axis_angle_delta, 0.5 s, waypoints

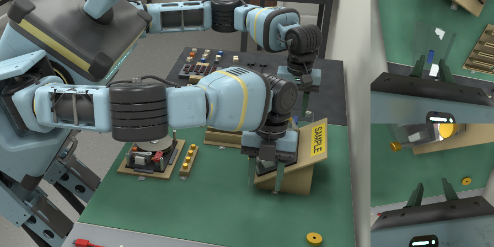R 577 -196 85, -1 -11 -99, 100 0 -1, 46. L 623 160 74, 0 0 -100, -100 -1 0, 35. Base. Camera 619 -1102 765, -20 84 -51, 97 23 0

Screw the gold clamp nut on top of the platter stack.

right position: 11.3 -6.3 -3.8; rotation: 1.00 -0.06 0.06 6.0
left position: 0.0 0.0 0.0
